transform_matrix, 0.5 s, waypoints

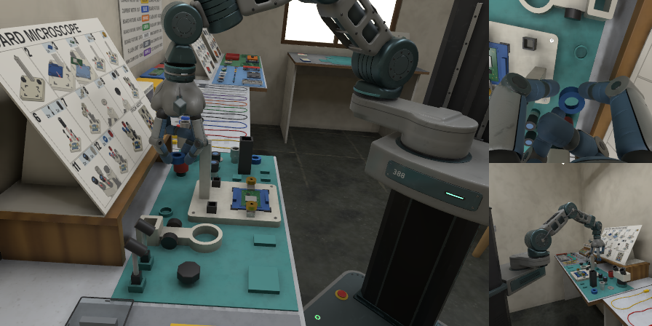R 498 -367 909, 2 -5 -100, 21 -98 5, 0, tips 0 -33 157, 28 0 158, 0 -24 99, -24 0 159. Base. Camera 868 204 1215, -64 -63 -43, -72 69 7
matrix: 0.978 0.206 0.018 0.498 0.206 -0.977 -0.047 -0.367 0.008 0.050 -0.999 0.909; gripper: 0.000; thumb: 0.000 -0.033 0.157; index: 0.028 0.000 0.158; middle: 0.000 -0.024 0.099; ring: -0.024 0.000 0.159
base: 0.000 0.000 0.000

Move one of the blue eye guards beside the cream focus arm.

matrix: 0.978 0.207 0.012 0.503 0.207 -0.977 -0.044 -0.295 0.003 0.046 -0.999 0.958; thumb: 0.000 -0.034 0.157; index: 0.026 0.000 0.157; middle: 0.000 -0.024 0.098; ring: -0.022 0.000 0.158
